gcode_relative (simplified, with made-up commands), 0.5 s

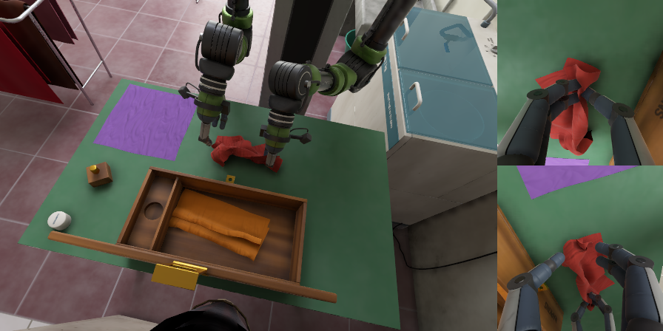R 449 -201 86, 0 0 -100, -99 16 0, 46, tips 0 -32 146, 12 30 147, -12 31 147. L 462 -34 39, 0 0 -100, 100 1 0, 0, tips 0 8 145, 12 -6 144, -12 -5 145. Base. Camera 833 -68 651, -48 -3 -88, -20 98 8

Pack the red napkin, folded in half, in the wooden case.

T1 G91 G1 X-1.2 Y-5.3 Z-2.4 A-0.1 B-0.4 C-0.7 S36.1
T1 M100 (thumb) 0.0 0.1 -0.1
T1 M100 (index) 0.0 0.0 0.4
T1 M100 (middle) 0.0 -0.6 0.4
